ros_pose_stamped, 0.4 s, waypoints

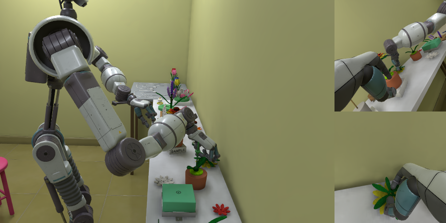R 659 -247 23, 15 10 -98, 54 -84 0, 14, tips 24 33 133, 26 81 136, 9 55 86. L 442 40 134, 34 -43 -84, -52 66 -54, 16, tips 21 -33 153, 23 -83 155, 9 -54 93. Camera 31 -1378 692, 32 89 -31, 95 -32 4
right_pose: {position: {x: 0.6592, y: -0.2474, z: 0.0233}, orientation: {x: -0.955, y: -0.281, z: -0.089, w: 0.026}}
right_gripper: {position: 0.0138}
right_thumb: {thumb_x: 0.0237, thumb_y: 0.0335, thumb_z: 0.1332}
right_index: {index_x: 0.0258, index_y: 0.0807, index_z: 0.1356}
right_middle: {middle_x: 0.0086, middle_y: 0.0546, middle_z: 0.0857}
left_pose: {position: {x: 0.4415, y: 0.0399, z: 0.1341}, orientation: {x: -0.313, y: 0.906, z: -0.267, w: 0.093}}
left_gripper: {position: 0.0158}
left_thumb: {thumb_x: 0.0212, thumb_y: -0.0328, thumb_z: 0.1530}
left_index: {index_x: 0.0227, index_y: -0.0835, index_z: 0.1548}
left_middle: {middle_x: 0.0088, middle_y: -0.0545, middle_z: 0.0930}

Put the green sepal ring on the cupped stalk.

right_pose: {position: {x: 0.6526, y: -0.2565, z: 0.0464}, orientation: {x: -0.955, y: -0.281, z: -0.096, w: 0.021}}
right_gripper: {position: 0.0114}
right_thumb: {thumb_x: 0.0240, thumb_y: 0.0347, thumb_z: 0.1324}
right_index: {index_x: 0.0259, index_y: 0.0792, index_z: 0.1350}
right_middle: {middle_x: 0.0086, middle_y: 0.0546, middle_z: 0.0862}
left_pose: {position: {x: 0.4417, y: 0.0397, z: 0.1342}, orientation: {x: -0.313, y: 0.906, z: -0.267, w: 0.093}}
left_gripper: {position: 0.0155}
left_thumb: {thumb_x: 0.0213, thumb_y: -0.0334, thumb_z: 0.1531}
left_index: {index_x: 0.0225, index_y: -0.0832, index_z: 0.1547}
left_middle: {middle_x: 0.0087, middle_y: -0.0545, middle_z: 0.0926}
